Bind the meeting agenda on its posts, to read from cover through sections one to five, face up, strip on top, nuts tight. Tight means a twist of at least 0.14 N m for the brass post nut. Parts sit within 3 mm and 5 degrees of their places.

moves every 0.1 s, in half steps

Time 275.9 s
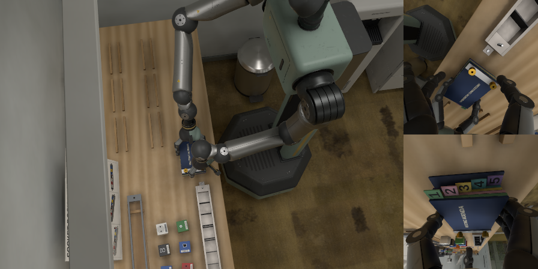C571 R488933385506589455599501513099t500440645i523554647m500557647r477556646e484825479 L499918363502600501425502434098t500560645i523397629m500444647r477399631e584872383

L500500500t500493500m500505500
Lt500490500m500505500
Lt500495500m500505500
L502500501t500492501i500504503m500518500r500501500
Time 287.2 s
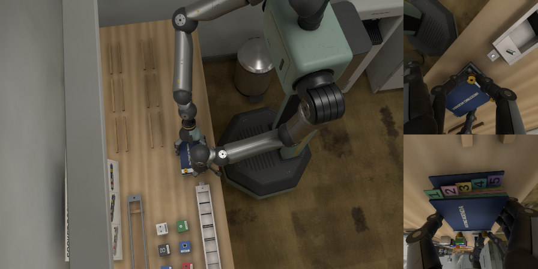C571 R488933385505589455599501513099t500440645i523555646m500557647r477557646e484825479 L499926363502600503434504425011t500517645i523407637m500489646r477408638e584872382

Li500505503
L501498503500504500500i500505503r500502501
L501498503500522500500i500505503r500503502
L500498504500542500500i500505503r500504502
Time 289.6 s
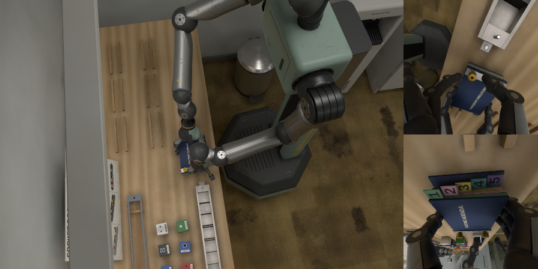C571 R488933386505589455599501513099t500440645i523554646m500557647r477556646e484825479 L498922363504600502411504455037t500530645i523397629m500476646r477398630e582871384

L502472501r500499499
hold
Lt500498500
hold
L501498498500496500500t500498500m500501500r500499499
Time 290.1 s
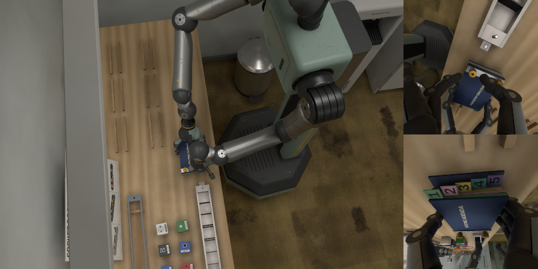C571 R488933386505589455599501513099t500440645i523554646m500557647r477556646e484825479 L499919363504600502411504455032t500526645i523397629m500476646r477398630e581871385

L501498498500470500500t500497499m500504499
L501500498500448500500t500490497i500504504m500514496r500501501
L504502497500464500500t500498500i500500501m500501500r500499498
L504500497500488500500r500498498
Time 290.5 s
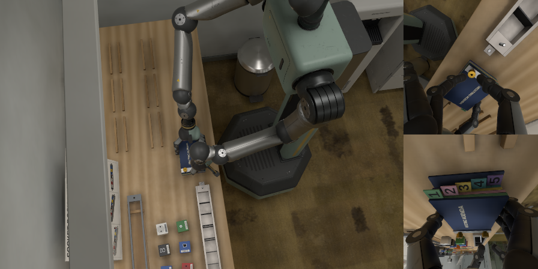C571 R488933386505589455599501513099t500440645i523554646m500557647r477556646e484825479 L499920363503600503425504434021t500521644i523399630m500483645r477400632e582871385

Lt500503501i500499499m500494502r500497497
Lr500497498
L500502500500498500500t500501500i500498498r500496496
L498512504500488500500r500498498
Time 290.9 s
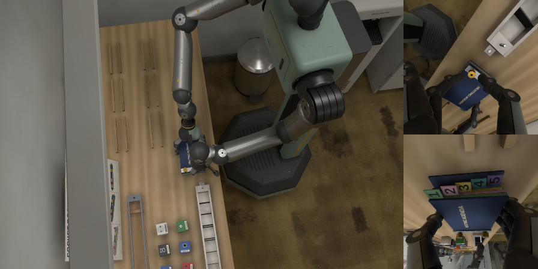C571 R488933386505589455599501513099t500440645i523554646m500557647r477556646e484825479 L498920363503600503427504432027t500523645i523399631m500479646r477398630e582871384

L497522505500478500500
L500526504500482500500
L504522502
L503512499
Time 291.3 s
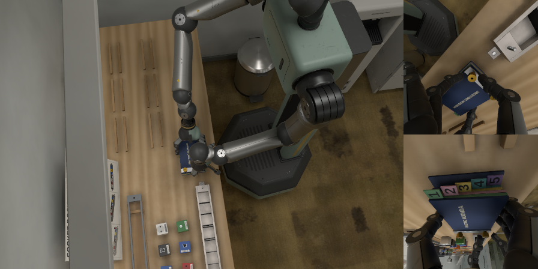C571 R488933386505589455599501513099t500440645i523554646m500557647r477556646e484825479 L498925364503600503434505425027t500523645i523399631m500479646r477397629e583872382

hold
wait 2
L502500501
L499502502499500502500t500499500i500498498m500501500
Lt500495500m500504500
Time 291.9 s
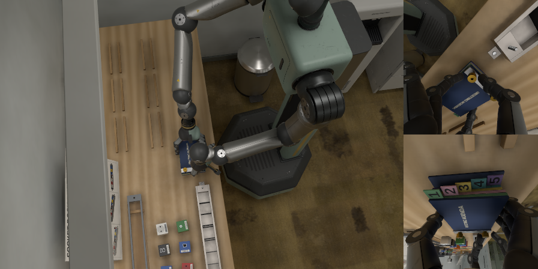C571 R488933386505589455599501513099t500440645i523554646m500557647r477556646e484825479 L498926365503600503434504425027t500523645i523399631m500479646r477397629e583872382

L503500499
Lm500504500
Lt500495500m500504500
Lt500501500m500504500
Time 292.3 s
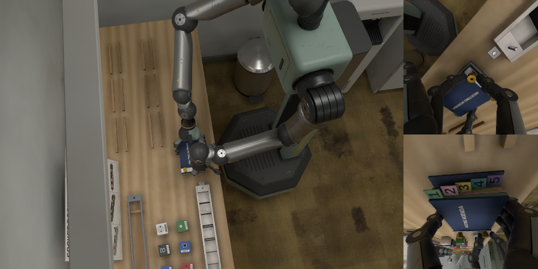C571 R488933386505589455599501513099t500440645i523554646m500557647r477556646e484825479 L498926364502600503434504425018t500519645i523400631m500483646r477397629e584872382

Lt500501500m500504500
Lm500504500
Lm500504500
Lm500505500
Lt500496499i500498498m500505498
Lt500486495i500501500m500518491r500504504
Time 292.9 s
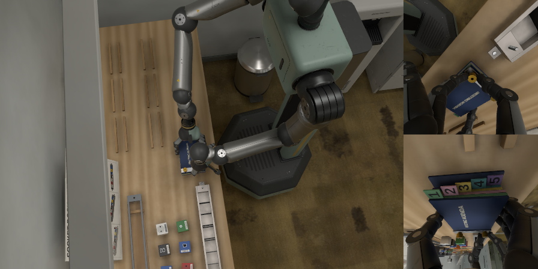C571 R488933386505589455599501513099t500440645i523554646m500557647r477556646e484825479 L498926365502600503434504425013t500520645i523400632m500489647r477398629e584872382

Lt500478491i500503503m500529483r500506505
Lt500476489i500505504m500532480r500506505
Li500505504m500533480r500506505
Lt500477489i500506504r500506505
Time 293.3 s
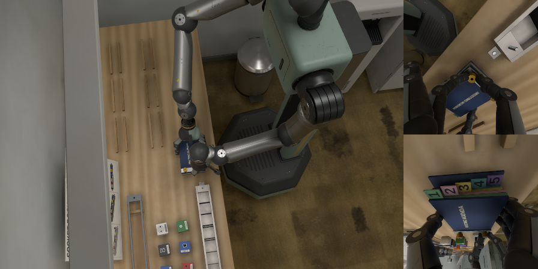C571 R488933386505589455599501513099t500440645i523554646m500557647r477556646e484825479 L498926365502600503434504425010t500517644i523406637m500490646r477404635e584872382

Li500505504r500507505
Li500504503
Li500505503
L503498499500502500500i500502501r500504503
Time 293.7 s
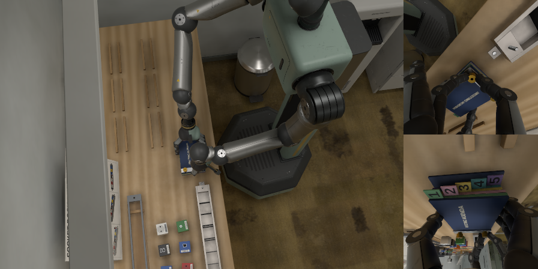C571 R488933386505589455599501513099t500440645i523554646m500557647r477556646e484825479 L498926365502600503434504425010t500517644i523413641m500490646r477411640e584872382

L501498498500520500500r500505503
L501498498500540500500i500502501r500503502
L500498500500548500500i500504502r500500499
L500498500502548501500r500501500
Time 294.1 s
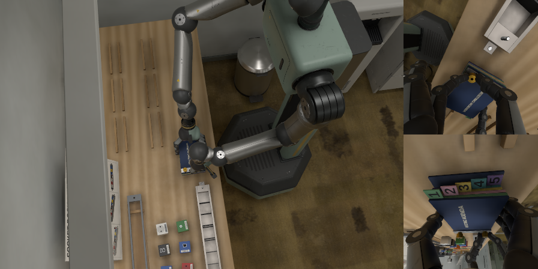C571 R488933386505589455599501513099t500440645i523554646m500557647r477556646e484825479 L498926364504600502415504447010t500517644i523415642m500489646r477414642e582872382

L500498500502530501500i500504502
Li500504502r500505503
hold
hold
